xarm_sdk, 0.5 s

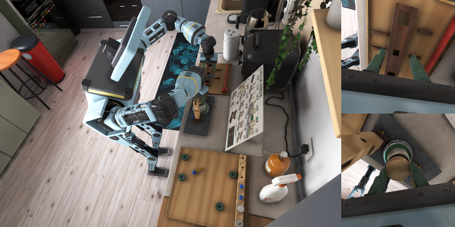R 478 9 1029, 1 0 -100, 71 -70 1, 53. L 526 307 975, 0 -1 -100, 99 -12 0, 57. Base. Camera 570 -783 2028, -21 55 -81, 98 12 -17
right.set_servo_cartesian([478.4, 9.0, 1029.3, 179.6, -0.3, 45.3])
right.set_gripper_position(406)
left.set_servo_cartesian([526.1, 307.1, 975.3, -179.9, 0.6, 83.1])
left.set_gripper_position(444)
base.move(0.0, 0.0, 0.0)

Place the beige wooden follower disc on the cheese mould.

right.set_servo_cartesian([479.2, 9.1, 1014.6, 179.3, 0.1, 45.3])
right.set_gripper_position(329)
left.set_servo_cartesian([526.1, 307.1, 975.4, -179.9, 0.6, 83.1])
